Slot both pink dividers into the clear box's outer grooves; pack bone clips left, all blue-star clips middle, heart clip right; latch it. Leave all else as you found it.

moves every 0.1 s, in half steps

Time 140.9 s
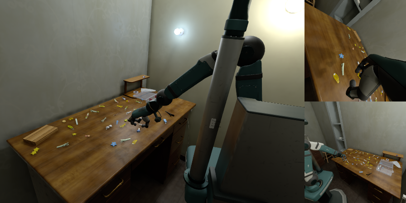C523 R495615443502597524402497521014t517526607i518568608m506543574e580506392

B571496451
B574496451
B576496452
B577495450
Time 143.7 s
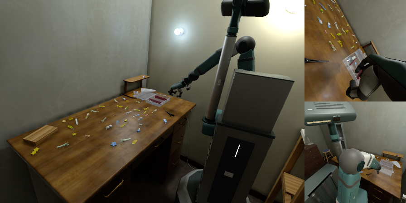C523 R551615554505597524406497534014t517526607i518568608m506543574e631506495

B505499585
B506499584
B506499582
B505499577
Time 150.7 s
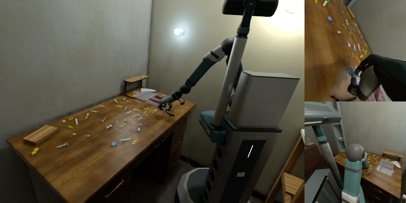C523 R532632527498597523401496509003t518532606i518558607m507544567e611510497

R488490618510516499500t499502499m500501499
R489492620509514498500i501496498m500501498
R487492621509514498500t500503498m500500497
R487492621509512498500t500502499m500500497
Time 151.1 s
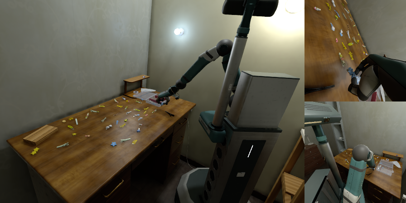C523 R529630551502596528402496519003t517534606i519558608m507544565e608512504

R489490620510510499500
R489490620510510499500i501495497m500501498
R488494618509510498500
R488500615509508498500
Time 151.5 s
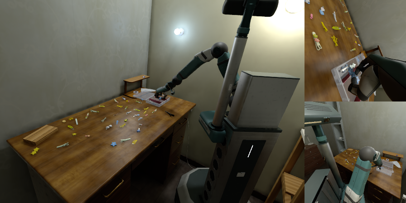C523 R526629574505594533403497525003t517534606i519558608m507545563e604517514

R488510610509506498500
R491520597509506498500
R495534565
R498540528
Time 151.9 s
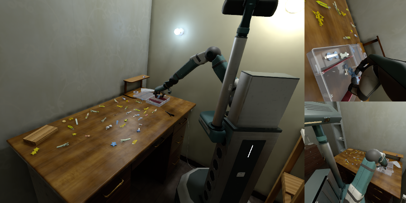C523 R525634591508593536404497528003t517534606i519558608m507545563e599525523

R502536506
R501526502t499500500i500496498m500500501
R500516500t499499500i500497498m500499502
R499510498m500499503
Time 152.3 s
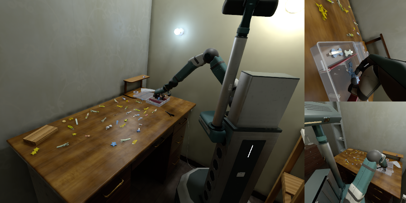C523 R525639591507593537404496528004t517533606i518558608m507544564e597528526

Rm500499503
Rm500500503
hold
hold
Ri500499500
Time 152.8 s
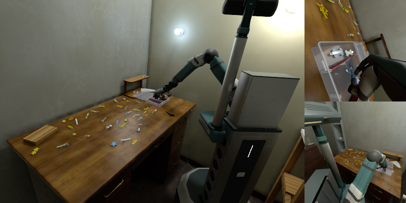C523 R525639591507593537404496528004t517532606i518558607m507544567e596528526

Ri500499500m500500499
Rt500498500i500502500
Rt500495500i500504499
Rt499490501i498512499m500500502
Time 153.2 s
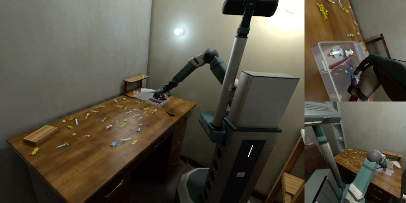C523 R525639591507593537404496528007t517530606i518560607m507544566e596528526

Rt500493501i499510500m500499505
Rt500497500m500500506
Rm500500505
hold
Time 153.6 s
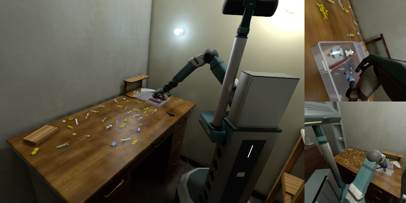C523 R525639591507593537404496528018t516524607i517569607m507544572e596528526

hold
R500494500
R500484500m500500501
R499472493
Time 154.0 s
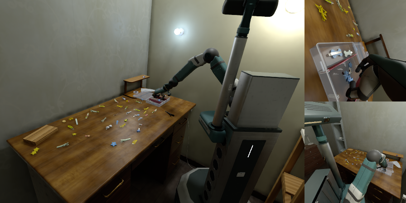C523 R525637591507593537404496528018t517524607i517569607m507544574e597527525

R493466480498498501500
R481468453496496501500
R468480425493494504500
R459490406491492505500
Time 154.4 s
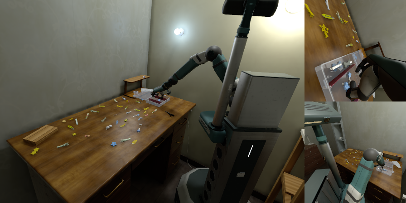C523 R520632580504594534403495525018t517524607i517569607m507544574e598523520

R456496399491490505500
R454500397490490503500
R455502394490490503500
R455502394490490503500
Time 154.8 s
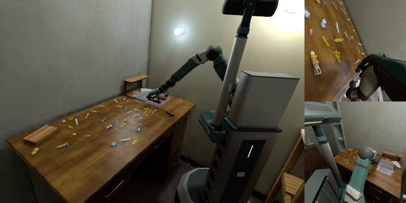C523 R511632559500596528402494518018t517524607i517569607m507544574e596521512

R455502394490490503500
R455504394490490503500
R453504393491488502500
R453502393491488502500
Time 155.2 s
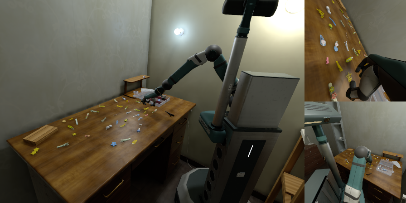C523 R502633538496597522401494511018t517524607i517569607m507544574e593521505

R455502394490490501500
R456502393488490502500
R456502393488490502500
R456502393490490501500
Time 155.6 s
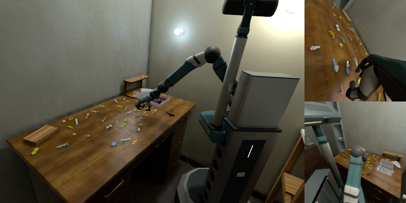C523 R493633517494599515400493505018t517524607i517569607m507544574e589523498

R455504394490490501500
R455504394490492501500
R456502393490492501500
R456502393490492501500
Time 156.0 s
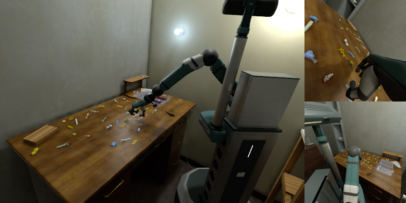C523 R484634496494600508400494499018t517524607i517569607m507544574e584526491

R456502393490492501500
R456502393490494498500
R456502393490494498500
R456502393490494498500
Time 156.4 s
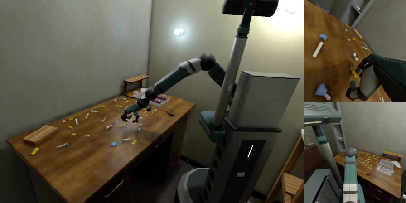C523 R476635477495600501400495495018t517524607i517569607m507544574e578531484

R457502394492494499500
R457502394492494499500
R457502394490496498500
R458504399490498498500
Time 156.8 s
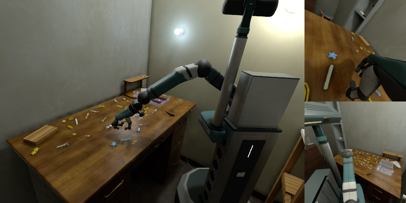C523 R466635453497600494400497491018t517524607i517569607m507544574e573539476

R461502405492498499500
R468502422494498500500
R479500444494498500500
R488500468
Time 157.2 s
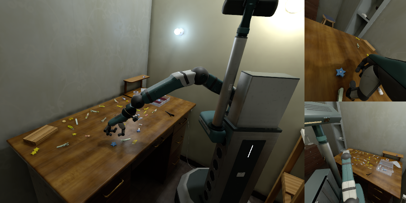C523 R460636439498599490401497490018t517524607i517569607m507544574e568548469

R494500481
R497500490
R498500494
R499500496
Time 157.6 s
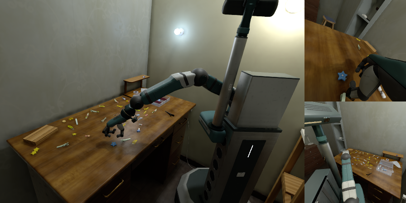C523 R459636437498599489401497490018t517524607i517569607m507544574e568550468

hold
hold
hold
R505508485500498500500
R511518470500496500500
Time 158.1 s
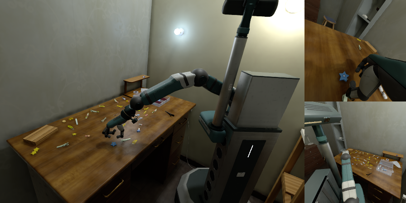C523 R460637435498599489401497489018t517524607i517569607m507544574e568550467

R511528470500496500500
R507528481500496500500
R503524492
R503518497
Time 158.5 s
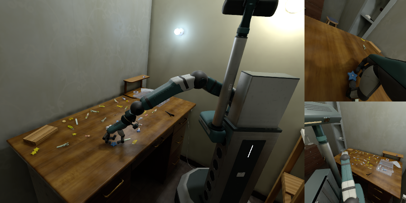C523 R461642431499599489401497487018t517524607i517569607m507544574e567553465

R502512499
R500508500
R500504500
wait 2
Rt501505500i500496500
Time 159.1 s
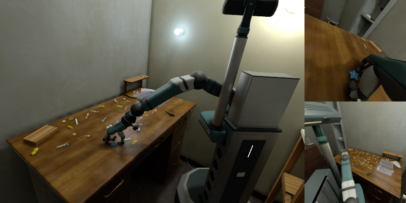C523 R461643431499599489401497487017t517524606i517569607m507544574e567553465

hold
Ri500496500
Ri500496500
Ri500496500
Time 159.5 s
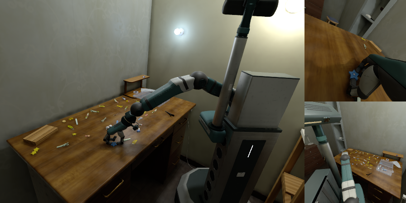C523 R461643431499599489401497487010t517529606i518565607m507544574e567553465

Rt500502500i500496500
Rt500503500i500496500
Ri500500501
Rt500500499i500499499m500500499
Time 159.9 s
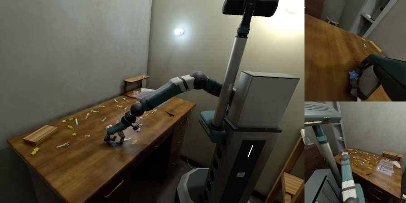C523 R461643431499599489401497487007t517530606i518562608m507544574e567553465

Rt501502499i501497498m500500497
Rt500502499i501496498
R500496500t501503499i501496498m500500497
R500490500t500503499i500495499m500500497
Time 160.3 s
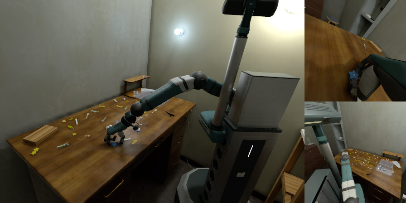C523 R461644431499599489401497487007t518531606i518561607m507544572e567553465

R500480500t500503499m500500497
R500474500m500500497
R500468500m500500497
R500464500
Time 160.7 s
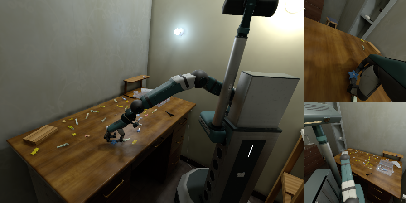C523 R461639431499599489401497487006t518531606i518561608m507544567e568551465

R500468500m500500497
R500476500
hold
R500494500m500501498
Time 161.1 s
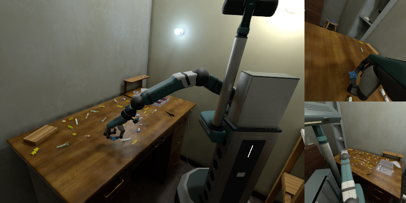C523 R461634431499599489401497487006t518532606i518561608m507544565e569549466

hold
hold
R509500523500504500500
R519500550499508498500
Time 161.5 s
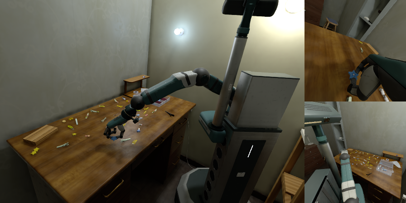C523 R462634433499599489401497487006t518532606i518561608m507545563e569548466

R528498579497514500500
R533498598497516500500
R537498611497518500500
R538498612497520500500
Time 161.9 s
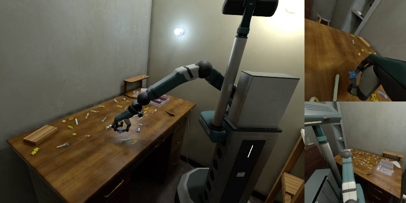C523 R468633451497599488400497499006t518532606i518561608m507545563e573538474

R538498612497520500500
R539498614497520500500
R539498614497522500500
R539498614497522500500
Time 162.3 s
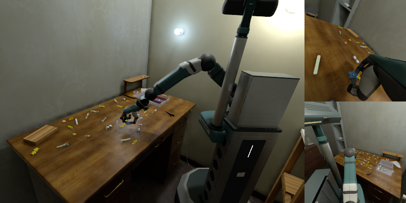C523 R476633473495599486401497514006t518532606i518561608m507545563e579531483

R539498614499522498500
R539498614499522498500
R539498614498524501500
R539500614498524501500
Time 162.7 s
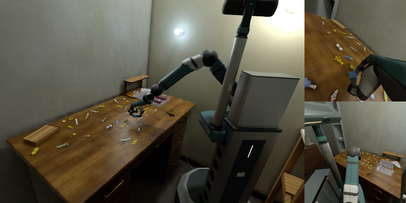C523 R483633495492599486405497530006t518532606i518561608m507545563e584526491

R539500614497524500500
R538498615497524500500
R539498614498524501500
R540498615498524501500
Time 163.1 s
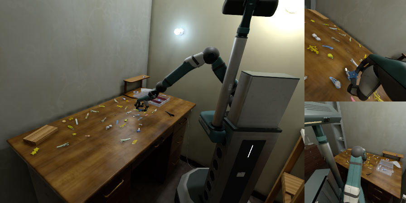C523 R491633518489598485411497546006t518532606i518561608m507545563e588524499

R539498614498524501500
R539498614498524501500
R542498614498526501500
R542498614497526500500
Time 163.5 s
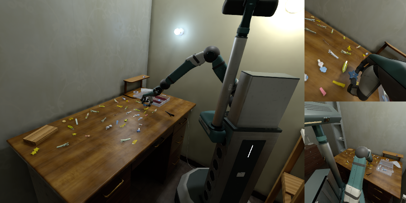C523 R499632540485598486421497561006t518532606i518561608m507545563e591523507

R542498614498524501500t499502499i501495497
R540500615498524501500
R540498615498524501500
R541498612498524501500
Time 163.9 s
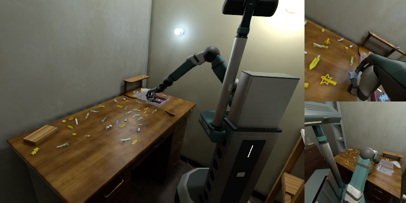C523 R506632563483598487433498574006t517531606i518561608m507545563e594524516

R541500612500524503500
R541500612500524503500
R541500610498522501500
R539504601498520501500
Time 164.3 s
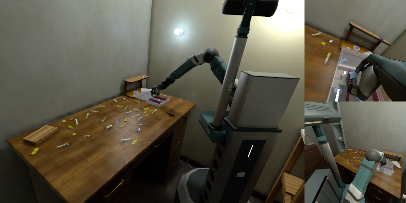C523 R514632585479597489446498584006t517531606i518561607m507545563e596527524

R531506579501514502500
R522510557501510502500
R514512532500506500500
R507516515
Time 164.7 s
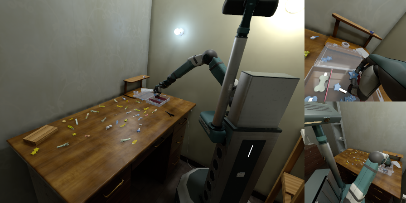C523 R518634597478597490453498588006t517531606i518561607m507545563e597531530

R502514506
R501510502
hold
hold
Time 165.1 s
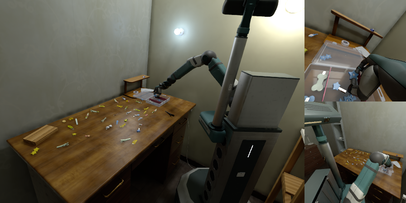C523 R518636598478597491453498588006t517531606i518561607m507545563e596532531

hold
Rt500501499i500498499
Rt499500500i500499500
Rt500498500i500502500
Rt500495500i500504500
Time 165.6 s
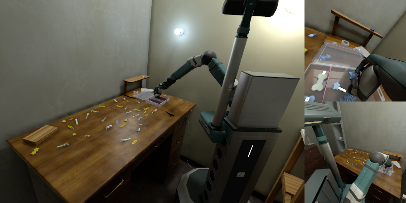C523 R518636598478597491453498588008t517531607i518562608m507545563e596532531

Rt500493501i499506499m500499503
Rt500495500i499506500m500499506
Rt500499500i499503500
Rm500500506
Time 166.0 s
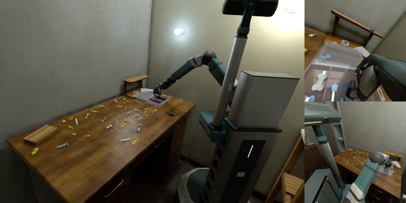C523 R518636598478597491453498588017t517525607i517569608m507544568e596532531

Rm499500505
Rm499500505
R502500499
R506498495500496497500
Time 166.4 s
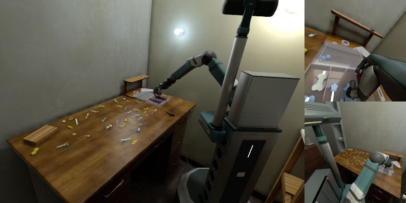C523 R518636598478597490453498588015t517526607i517569608m506544574e596532531

R512496490502492493500
R517494486504488489500
R523494478504482483500
R529492470503476479500
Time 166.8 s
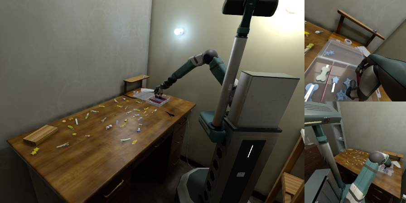C523 R522635595486599491446500584015t517526607i517569608m506544574e598529529

R535490465503472476500
R538488465503470476500
R538490465503470476500
R537492463503468476500
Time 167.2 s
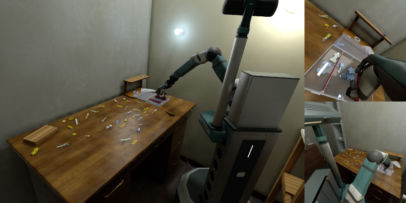C523 R530634588504600493430508571015t517526607i517569608m506544574e601525525

R534490466502470477500
R532492467500472479500
R526492472501476483500
R518496482501482489500
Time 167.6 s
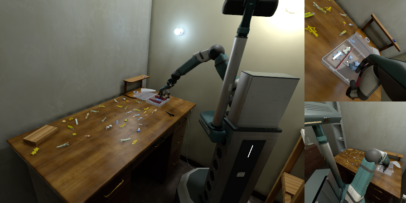C523 R538632581519598497419518556015t517526607i517569608m506544574e604521522

R509496489499490493500
R506500495499496496500
R503498497499498498500
R503500497500498500500
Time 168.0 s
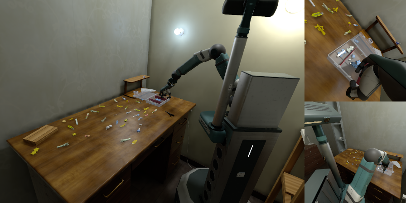C523 R539631580523597498417520552015t517526607i517569608m506544574e604520521

hold
hold
R500498500500500500500
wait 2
R500514500
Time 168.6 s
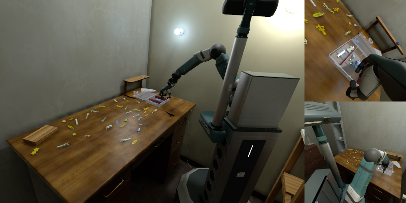C523 R539631580523597498417520552015t517526607i517569608m506544574e604520521

R500526500
R500534500
R502532499
R512522492
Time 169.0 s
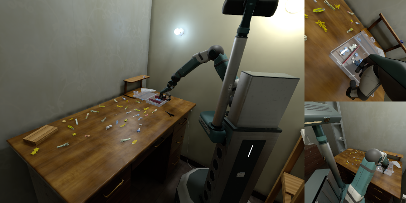C523 R539637580523597498417520552015t517526607i517569608m506544574e602522523

R522512486
R525504484
R524500485
R519500489
